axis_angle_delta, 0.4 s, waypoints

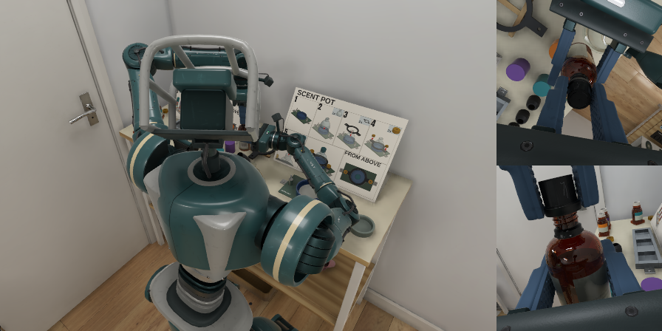R 413 248 184, -28 96 0, 96 28 0, 44. L 419 229 248, -1 -2 -100, -89 -45 2, 24. Base. Camera -338 -396 855, 60 48 -64, 62 -79 -2

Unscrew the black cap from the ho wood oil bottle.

right position: 0.8 -5.9 -1.1; rotation: -0.96 -0.17 -0.22 4.8; gripper: 3.6
left position: 0.0 0.1 1.3; rotation: 0.23 -0.46 -0.86 0.1; gripper: 1.5
base: 0.0 0.0 0.0
